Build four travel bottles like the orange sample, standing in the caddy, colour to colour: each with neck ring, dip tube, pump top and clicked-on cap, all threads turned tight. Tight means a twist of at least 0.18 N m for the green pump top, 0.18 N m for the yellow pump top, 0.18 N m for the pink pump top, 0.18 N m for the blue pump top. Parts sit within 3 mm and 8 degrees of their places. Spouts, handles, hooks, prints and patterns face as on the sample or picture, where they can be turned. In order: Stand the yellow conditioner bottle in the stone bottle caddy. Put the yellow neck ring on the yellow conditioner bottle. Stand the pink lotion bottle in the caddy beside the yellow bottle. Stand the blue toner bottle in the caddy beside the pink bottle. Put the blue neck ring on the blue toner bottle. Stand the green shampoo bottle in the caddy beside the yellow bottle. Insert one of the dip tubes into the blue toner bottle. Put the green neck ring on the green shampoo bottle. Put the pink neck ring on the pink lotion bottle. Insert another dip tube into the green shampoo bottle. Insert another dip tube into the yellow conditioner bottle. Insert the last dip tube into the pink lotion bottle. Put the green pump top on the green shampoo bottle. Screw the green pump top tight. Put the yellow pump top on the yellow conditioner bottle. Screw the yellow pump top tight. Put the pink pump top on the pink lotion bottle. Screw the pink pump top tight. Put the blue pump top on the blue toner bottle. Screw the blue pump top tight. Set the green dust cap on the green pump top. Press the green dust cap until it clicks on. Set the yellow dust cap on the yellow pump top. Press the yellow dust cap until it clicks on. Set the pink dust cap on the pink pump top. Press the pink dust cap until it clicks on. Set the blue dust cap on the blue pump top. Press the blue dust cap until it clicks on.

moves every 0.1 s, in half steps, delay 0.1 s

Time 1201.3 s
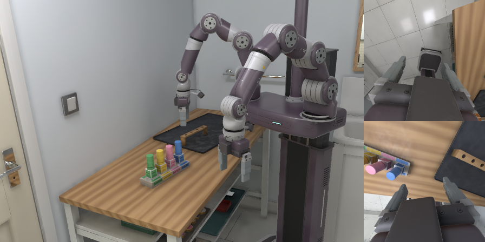C518 R499638647500600500514500599094e533520642 L537635501500600500442500582094e579529528

hold
R503498501
hold
hold
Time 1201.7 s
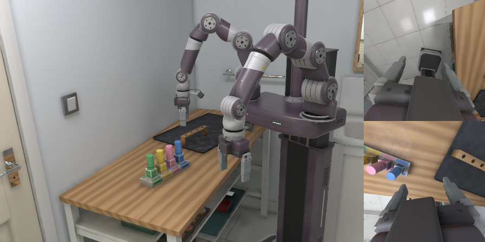C518 R499638647500600500514500599094e533520642 L537635501500600500442500582094e579529528

hold
hold
hold
hold
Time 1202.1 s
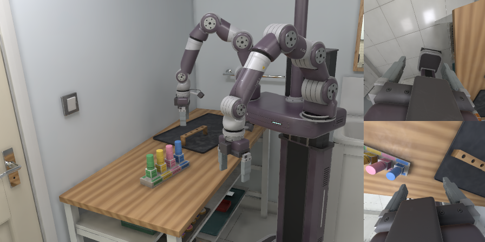C518 R499638647500600500514500599094e533520642 L537635501500600500442500582094e579529528

hold
hold
hold
hold
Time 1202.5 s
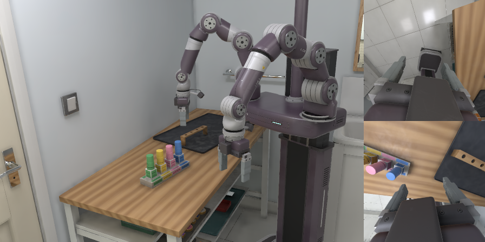C518 R499638647500600500514500599094e533520642 L537635501500600500442500582094e579529528

done
